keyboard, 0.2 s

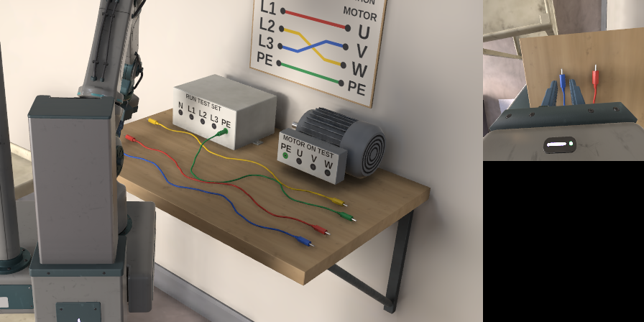R -310 822 1805, -20 97 16, 65 0 76, 24. Base. Camera 863, 2 44 90, 100 -5 0

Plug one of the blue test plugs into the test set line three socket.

> a2 f10 s1
